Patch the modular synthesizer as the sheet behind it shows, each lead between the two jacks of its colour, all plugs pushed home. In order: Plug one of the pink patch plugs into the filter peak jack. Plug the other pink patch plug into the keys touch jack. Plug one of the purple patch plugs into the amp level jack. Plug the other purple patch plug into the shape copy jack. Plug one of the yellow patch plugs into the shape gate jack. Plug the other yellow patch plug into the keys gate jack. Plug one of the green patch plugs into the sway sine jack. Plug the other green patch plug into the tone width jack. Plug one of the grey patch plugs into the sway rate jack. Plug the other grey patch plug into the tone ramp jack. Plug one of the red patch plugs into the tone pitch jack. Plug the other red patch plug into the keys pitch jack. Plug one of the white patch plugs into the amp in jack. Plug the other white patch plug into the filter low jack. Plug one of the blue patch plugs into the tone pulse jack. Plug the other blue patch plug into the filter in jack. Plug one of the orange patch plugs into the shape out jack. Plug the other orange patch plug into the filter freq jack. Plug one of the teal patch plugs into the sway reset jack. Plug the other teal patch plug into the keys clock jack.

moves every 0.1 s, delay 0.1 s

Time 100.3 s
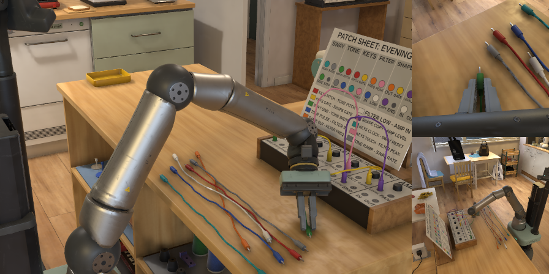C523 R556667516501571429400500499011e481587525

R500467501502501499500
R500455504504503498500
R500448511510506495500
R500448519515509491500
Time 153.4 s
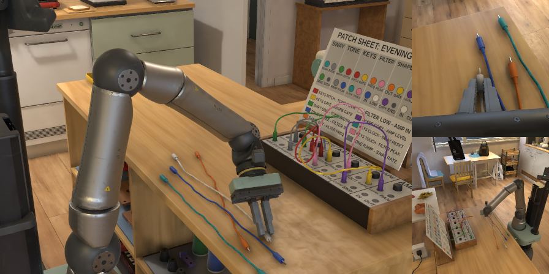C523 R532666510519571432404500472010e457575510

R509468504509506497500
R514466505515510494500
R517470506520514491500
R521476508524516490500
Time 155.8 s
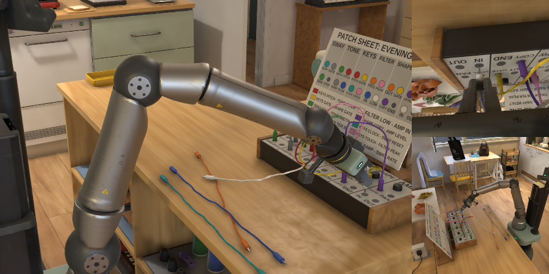C523 R590645533561571534451500587010e468577505

hold
R500500500
hold
hold
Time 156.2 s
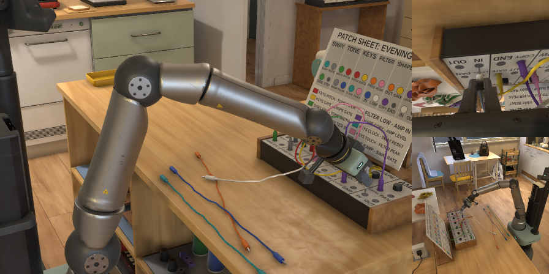C523 R590645533561571534451500587010e468577505

R500502500
R500504500
R500505500
R500505500
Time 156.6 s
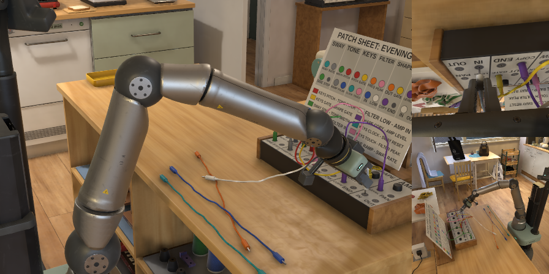C523 R590646533561571534451500587010e468578505

R500506500
R500506500
R500505500
hold
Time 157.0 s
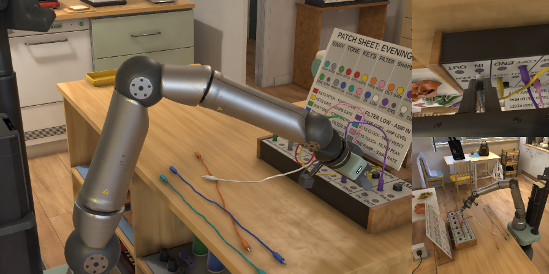C523 R590648533562571534451500587010e469578505

R500502500500500500500
hold
hold
R500506500
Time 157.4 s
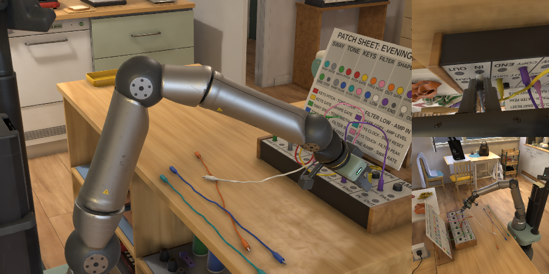C523 R590648533562571535451500587010e469578505

R500511500
R500514500
R500515500
R501512500
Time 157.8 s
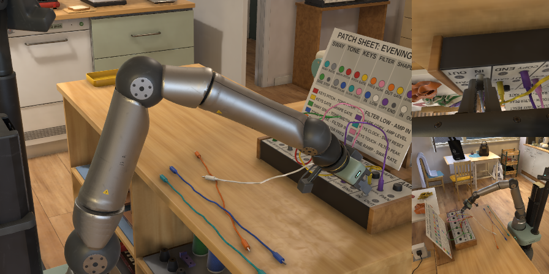C523 R590650533563570535452500587011e469578505

hold
hold
R500507500
R500503500499500503510
R500502500499500502508
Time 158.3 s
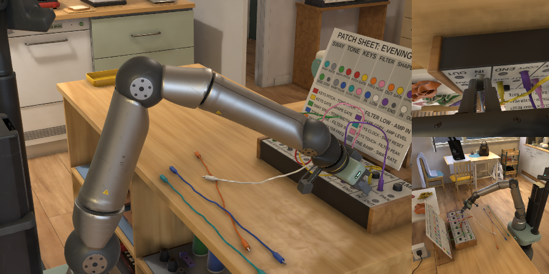C523 R590650533563569535451500587010e469578505

hold
hold
R500499500
R496495498
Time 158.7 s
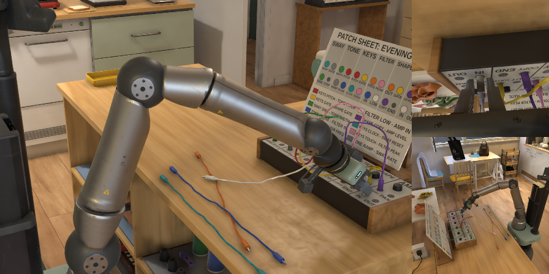C523 R590650533562571534452500587018e469578505

R489489495
R479480492
R471474493500501502500
R461475502500504510500
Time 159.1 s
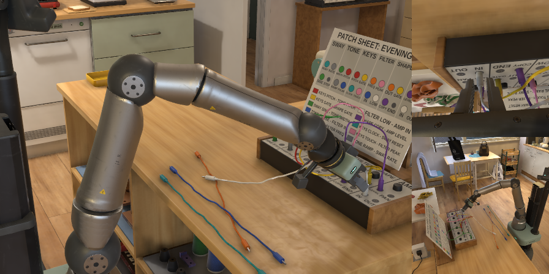C523 R585645531562571534452500587018e463576503

R456482513499507519500
R460492521499511524500
R466500525498513528500
R468506527498513530500
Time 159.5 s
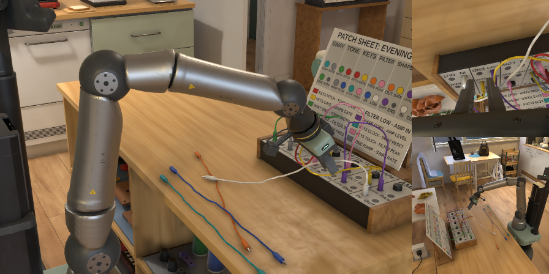C523 R568637535547584528462490592018e453574502

R467507528499513530503
R467507528499513530500
R467508528499513530500
R466509528499513530500
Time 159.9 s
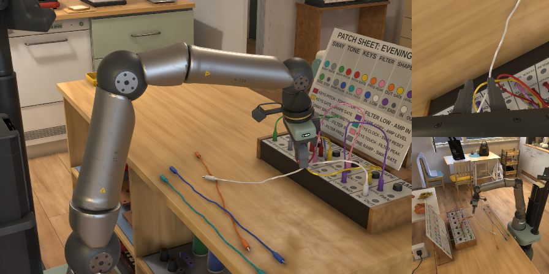C523 R553639547511597520488481597021e461576508

R465509528499513530500
R465510528499512530500
R464510527499512530500
R463511527499513530500
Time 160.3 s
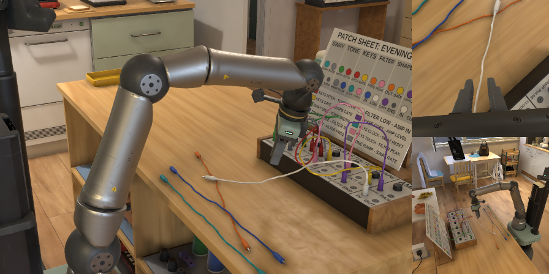C523 R538643558472594520515484598021e470579515

R462512527500513529500
R463518526500511525500
R465523523500508519500e503505511
R475522516500504510500
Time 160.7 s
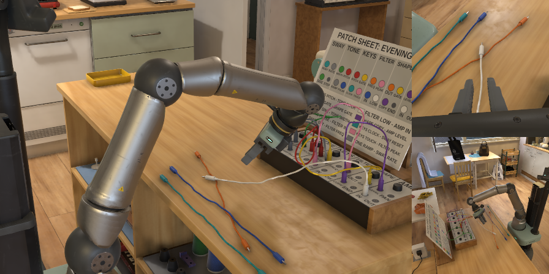C523 R522649569441576527537496593021e476583519

R486517508500501504500
R495509503
R499503501
hold
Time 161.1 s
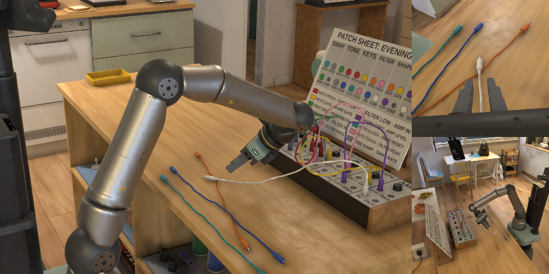C523 R515656574435570528540501591021e476584522

R500500500
R499501501500500500497
R496502502
R491503503500501500500
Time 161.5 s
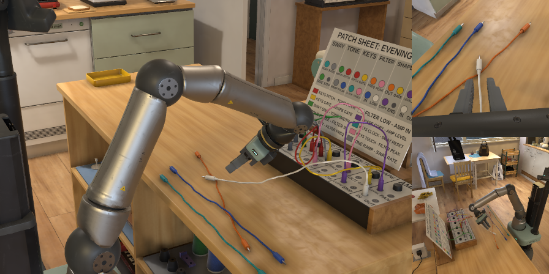C523 R514657574435570529540501591018e476583522

R483506506500502499500
R477509509500503499500
R474511511500504500500
R476511510500504500500
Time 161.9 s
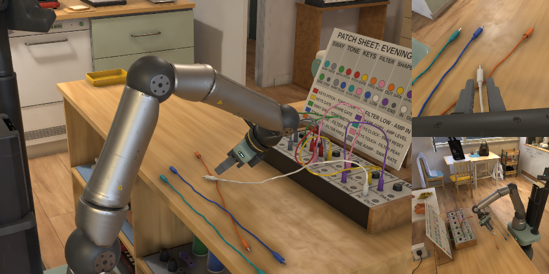C523 R506660577436571531544500590018e471581521

R482511508
R489511505500501500500
R493510503
R496508501
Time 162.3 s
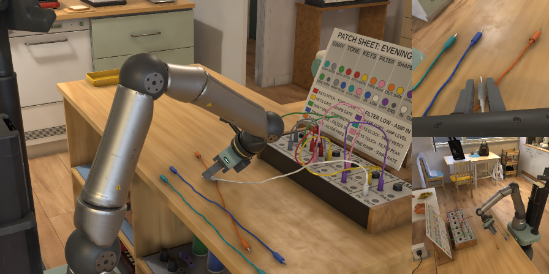C523 R499665580437571533547500588018e468580520

hold
R500501500
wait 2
R501500500
R503500499
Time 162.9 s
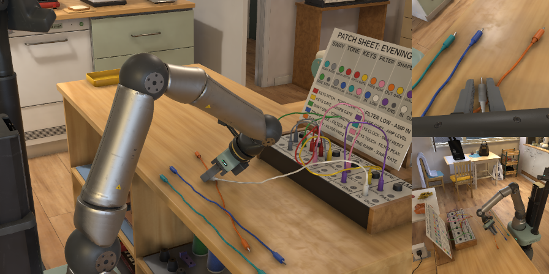C523 R498666580437571533547500588018e468580520

R506500497
R508500496
R506500497
R504500498
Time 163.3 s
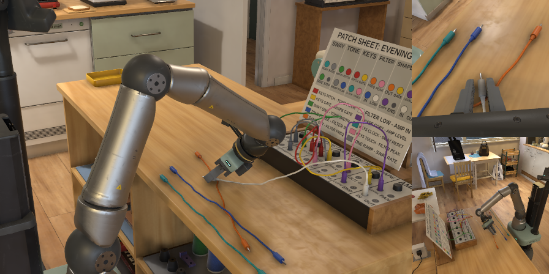C523 R501666579437571533547500588019e469581521

R502501499
R501502500
hold
hold
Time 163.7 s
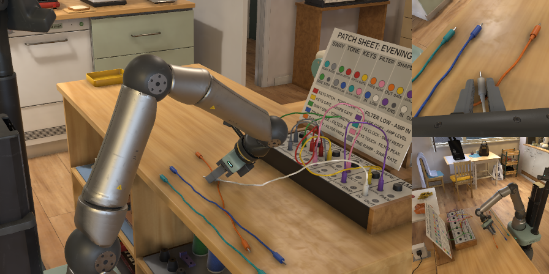C523 R501667579437570533546500589018e470581521

R500502500
R500501500
hold
R501500500
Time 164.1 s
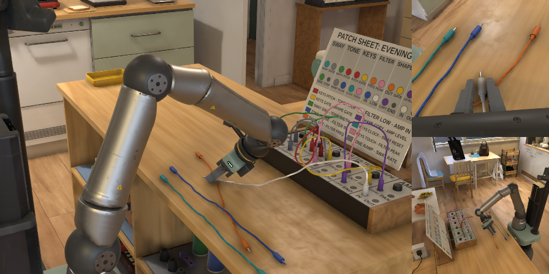C523 R501666579437570533546500589018e470581521

R503500499
R504500498
R502502499
hold
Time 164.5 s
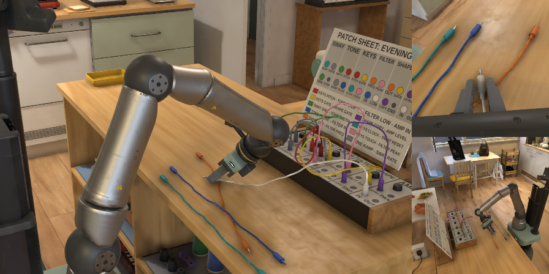C523 R503666578437570533547500589019e470581521

R500502500
hold
hold
R500502500500500500482
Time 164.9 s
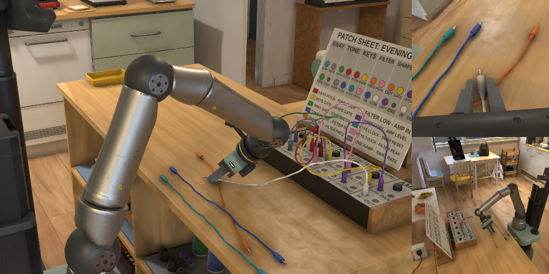C523 R503667578437570533546500589018e470581521

hold
hold
hold
R500497501
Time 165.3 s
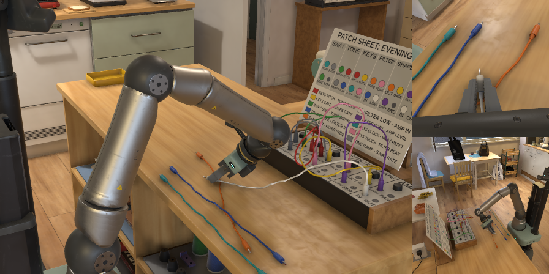C523 R503667578437570533546500589011e470581521

R500489501
R500475500500500498500
R502460500500498496500
R507451499500495491500
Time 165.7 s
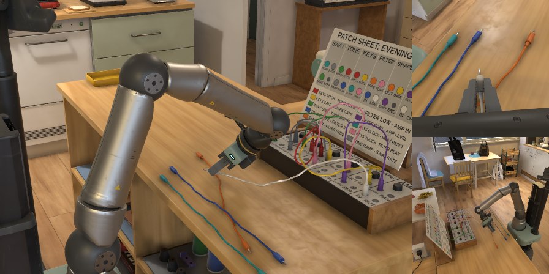C523 R503659578438572533546499589010e468580519

R513448496500492484500
R521451493500490479500
R529457490500489476500
R537464487500488475500
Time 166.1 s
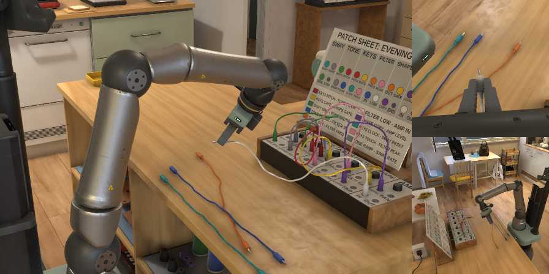C523 R510637576455586526533488594010e461577514

R542471484500487474500
R546478483500487473500
R546480482500487472500
R546481481500488472500
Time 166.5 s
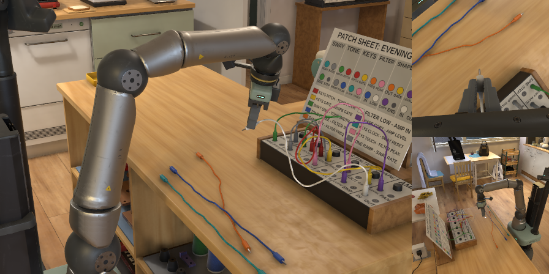C523 R529625569488597521507480598010e459576512

R546482481500488473500
R546483481500487472500
R546483481500487472500
R545487480500487472500
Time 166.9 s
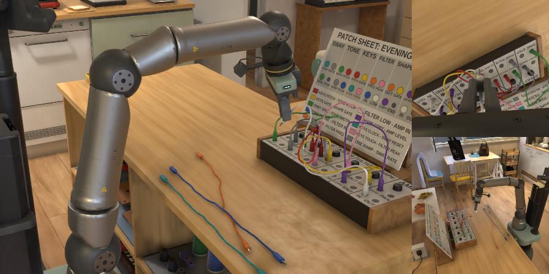C523 R549616561524594523479482596010e456575508

R546494480500487472500
R540510483501488473500
R529534491501489477500
R518550497500492483500
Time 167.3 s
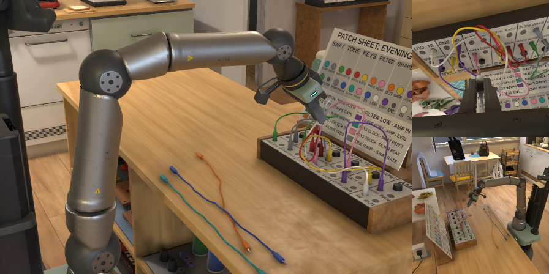C523 R567617554554578531456494590010e452574504

R511557501500497491500
R509552504
R511539506500500499500
R512525506
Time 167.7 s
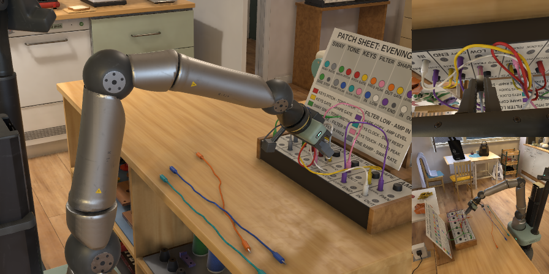C523 R573639555561572534452500588010e454574505

R511516506
R508510504
R503505502
hold
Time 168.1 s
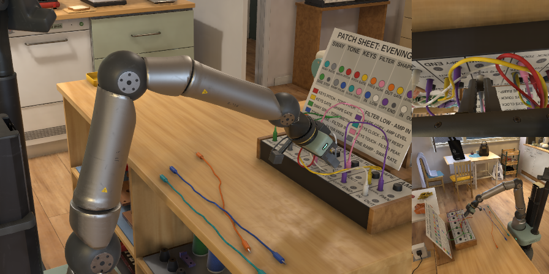C523 R577645557561571534451500587010e460576508

hold
hold
R497501500
R493503499
R489502498
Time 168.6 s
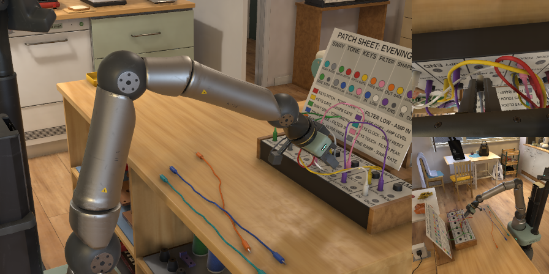C523 R576646557561571534451500587010e459576508

R487501499
R488500499
R492500499
R501499499
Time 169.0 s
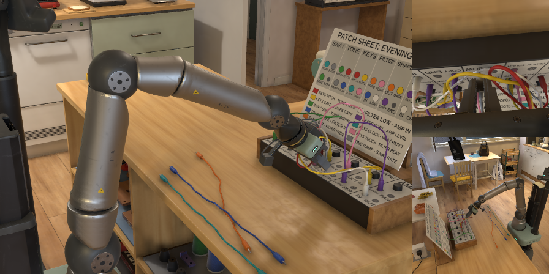C523 R571646557561571534451500587010e456575506

R510499501
R515499502
R515497502
R510499501
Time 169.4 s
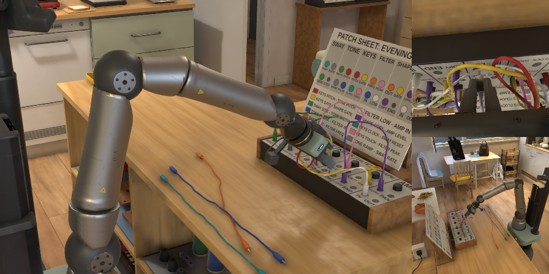C523 R575646557561572534451500587010e458575507

hold
hold
hold
R499494500
R498487499
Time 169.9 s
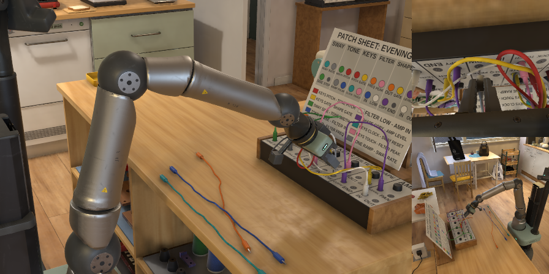C523 R577645557561571534451500587010e460576508

R497478498
R496471497
R491465495
R486463491500500501500
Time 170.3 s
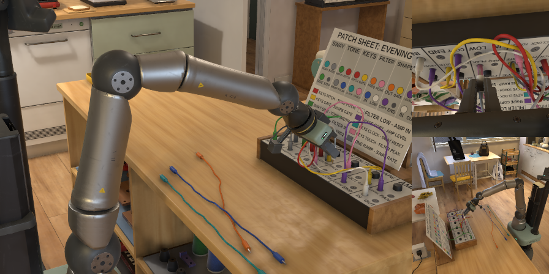C523 R575636556561571534451500587010e456575506

R479465486499500503500
R473472482497500506500
R468481478495500510500
R466489475493500513500
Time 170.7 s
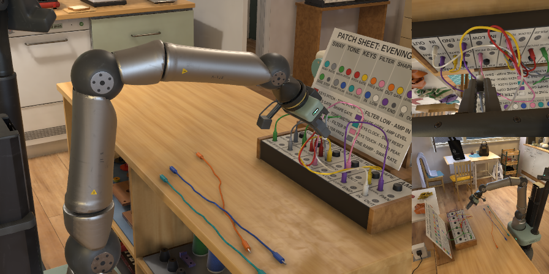C523 R567622551558575533451500587010e448573501

R464493474492500515500
R463494474491500516500
R463494474491500515500
R463495474492500515500
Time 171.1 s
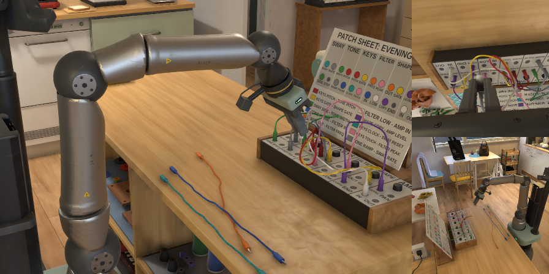C523 R551617539541588523451500587010e441573497

R463495475492500515500
R465496476492500515500
R469496479493500513500
R474497481494500511500
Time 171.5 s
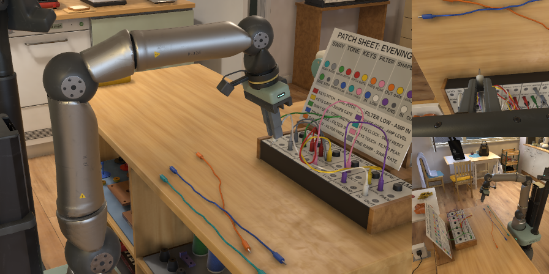C523 R535615528522597512452500587010e437573494

R476497484495500509500
R478497485497500507500
R482498488498500504500
R488499491
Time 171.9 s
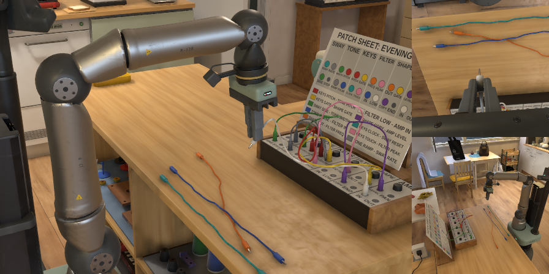C523 R524613521509599505452500588010e434573492

R493499496
hold
hold
hold
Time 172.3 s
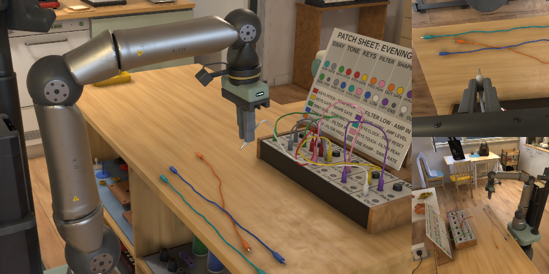C523 R521613518507600504452500588010e431574491

R502500494
R504500487
R507500476
R509500466
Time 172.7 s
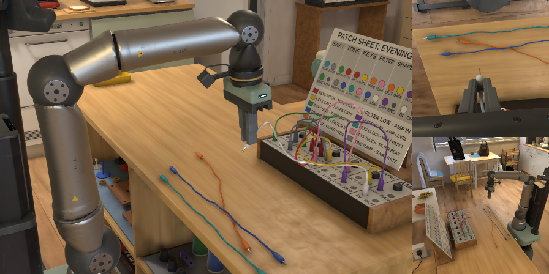C523 R522613514507600504451500587010e432574491

R511500458
R512500455
R514498454
R517494457
